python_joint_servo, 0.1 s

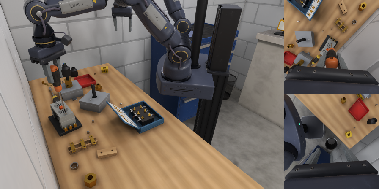R joints -7 27 37 94 -31 81 140, 401 -39 1143, 0 0 -100, 100 5 0, 76. L joints 11 37 -41 54 9 83 -54, 490 539 1103, 0 -1 -100, 19 98 -1, 33. Torso joints 577. Base. Camera 51 1092 1425, 17 -83 -53, -98 -20 0
right.servo_j([-0.126, 0.475, 0.651, 1.636, -0.540, 1.409, 2.441])
right.gripper.move(0.076)
left.servo_j([0.187, 0.648, -0.720, 0.935, 0.162, 1.441, -0.943])
left.gripper.move(0.033)
torso.move(0.577)
base.move(0.000, 0.000, 0.000)

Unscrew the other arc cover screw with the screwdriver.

left.servo_j([0.230, 0.632, -0.612, 0.938, 0.085, 1.434, -1.388])
left.gripper.move(0.000)
